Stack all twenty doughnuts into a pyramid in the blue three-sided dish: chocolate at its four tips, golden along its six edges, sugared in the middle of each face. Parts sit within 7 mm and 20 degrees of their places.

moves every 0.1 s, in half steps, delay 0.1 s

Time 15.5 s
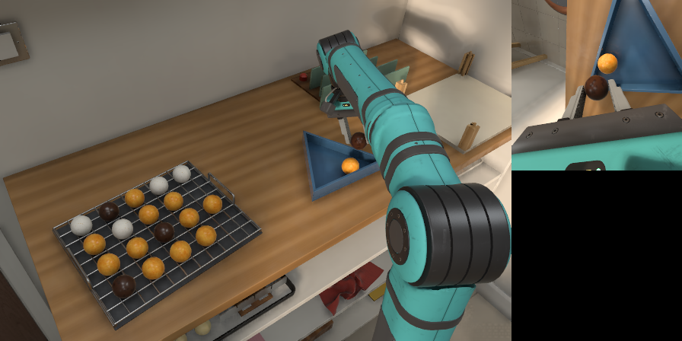C544 R572674460535592481419540542042

R525522505
R509512500
hold
hold
hold
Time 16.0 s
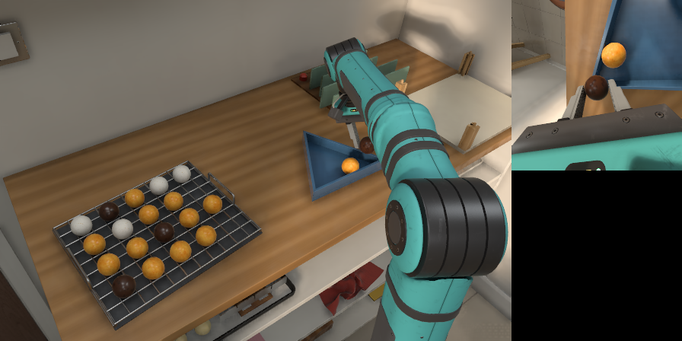C544 R575678461537591480420542543042

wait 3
R498502496
R498518496499500498500
R498536496
R498552496
R498554496
R498544496
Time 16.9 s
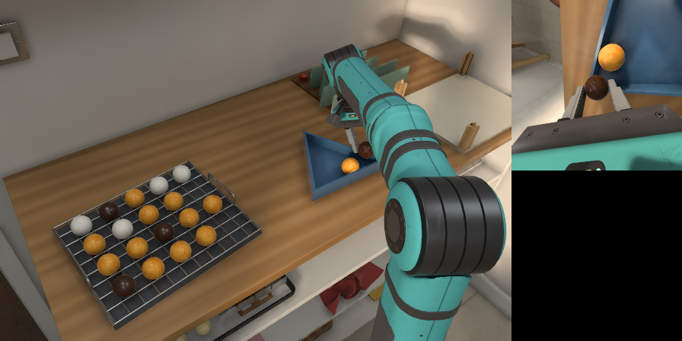C544 R575684461537591480420543543042

R500532496
R501518497
R501508497
hold
R498498496502500499506
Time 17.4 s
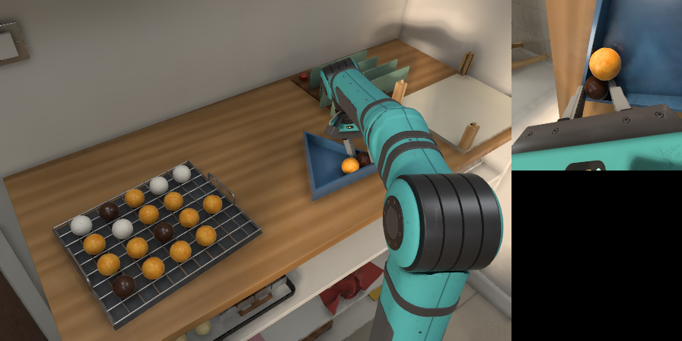C544 R575690460537591480420542543042

hold
hold
R499498498500500500500
hold
hold
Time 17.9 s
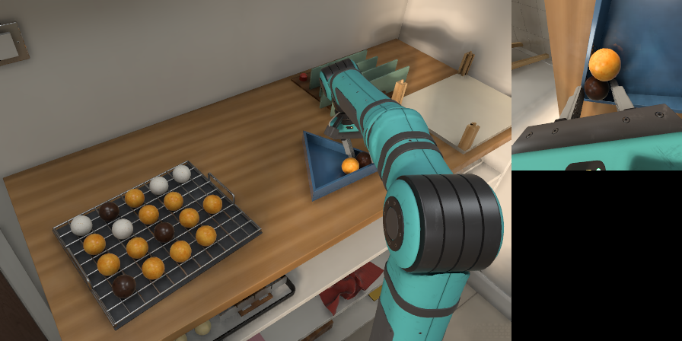C544 R575690460538591480420543543048

hold
R496492497
R486476499501500502500
R467458497502498504500
R435442489503494505500
R406436477505488509500
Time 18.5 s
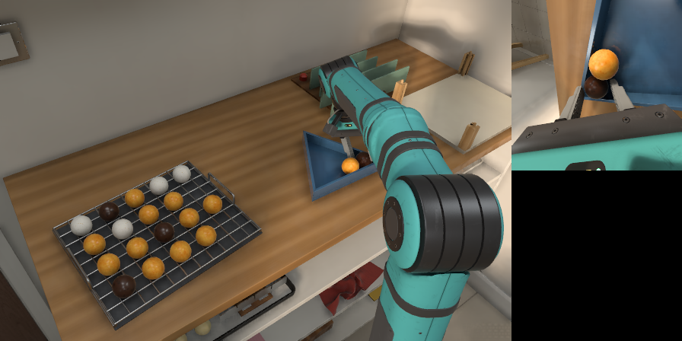C544 R572686460537591481420541543048

R386440463506486511500
R375448453506484515505
R371460448506482515500
R368470443507480517500
R366476440507480517500
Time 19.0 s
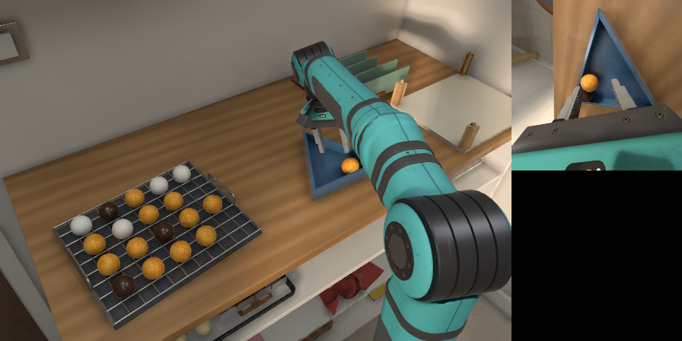C544 R548676453531594488412533535053

R367482437506480520500
R369486436504482520500
R369490436504480520500
R368494434503480519500
R367498432503480519500
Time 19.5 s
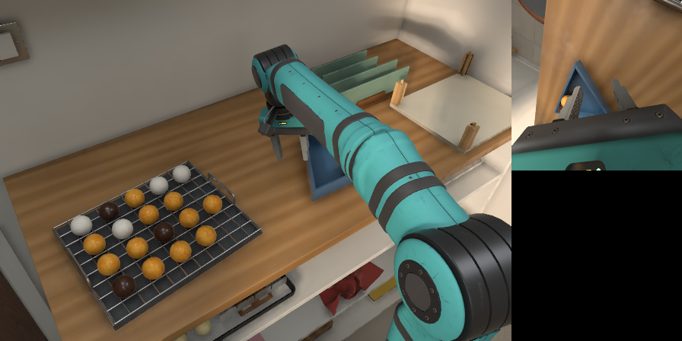C544 R520672440520598496405521522053

R369502431503480519500
R370506431502480521500
R371512432502480521500
R377516434500482521500
R393522443500484518500
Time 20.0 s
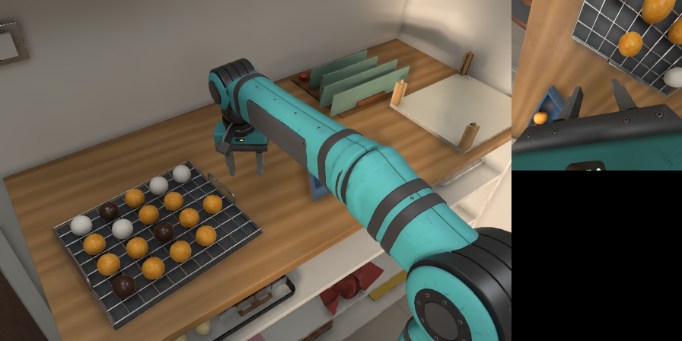C544 R493674427508600500401508508053

R417524454499486514500
R447524469
R472518481
R489512492500498504500
hold
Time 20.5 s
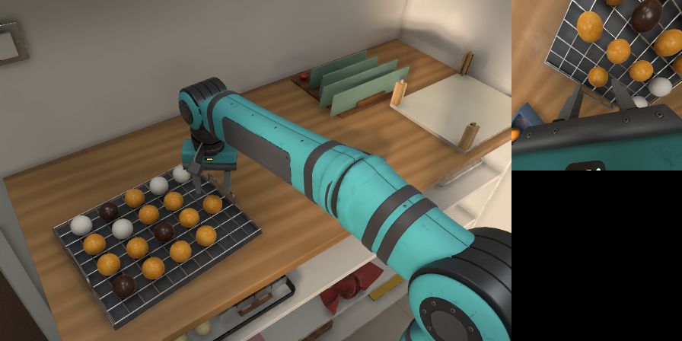C544 R479678419501600500400501501053

hold
hold
hold
R502502499
R502520499
R503538501502502499500
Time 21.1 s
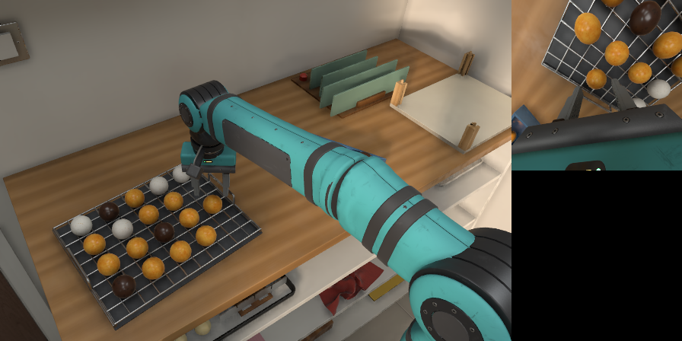C544 R479679419500600500400500500053

R501548502
R502546499
R502534499500500500500
R501522497
R502510499
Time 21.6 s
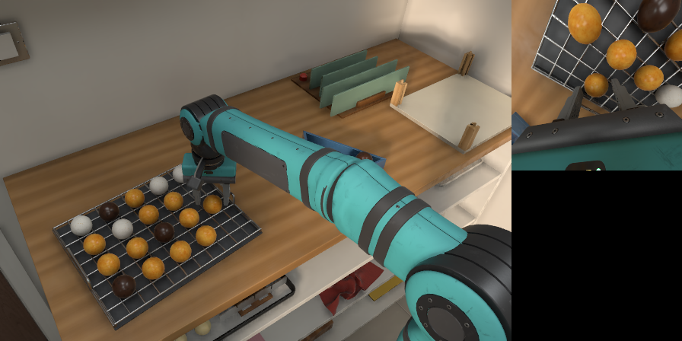C544 R479688419500600500400500501053

R502502499500500500489
R502498499
hold
hold
hold
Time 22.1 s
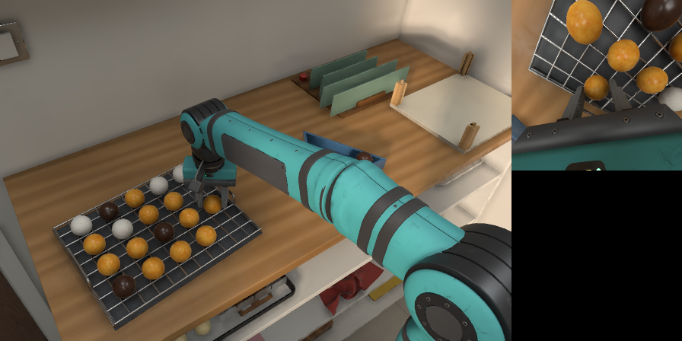C544 R479689419500600500400500501043

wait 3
R502494499
R507476501500498500500
R518454509499496498500
R543434522500492496500
R569428536500488491500
R594434550501486486500
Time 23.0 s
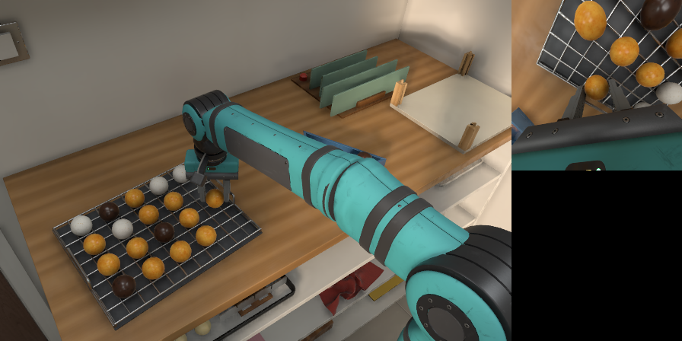C544 R483682421502600500400502498042

R610446557502484483500
R619458562501482481500
R622468564501480481500
R625476565503480480500
R626484567504480482500
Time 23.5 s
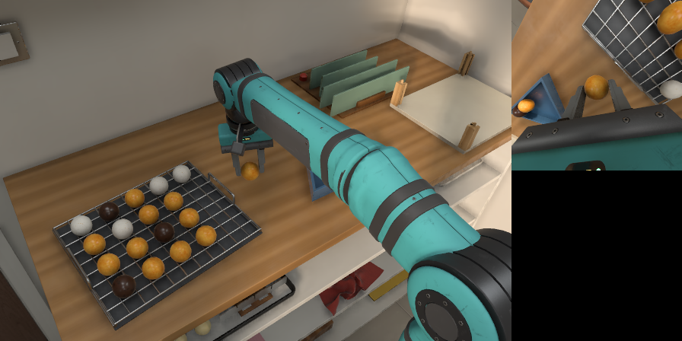C544 R505672434513599501402513486042

R626488567506480481500
R626492567506480481500
R626496567506480481500
R626500567506482481500
R626504567506482481500
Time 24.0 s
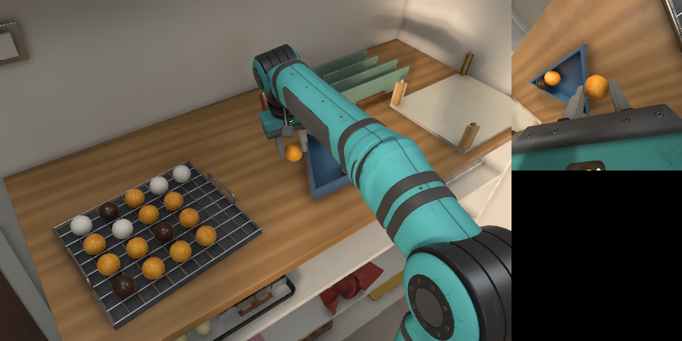C544 R531670448524597507407525473042

R623508566508480480500
R622514564508480480500
R616518561509480482500
R601524553508484485500
R578524540505488488500
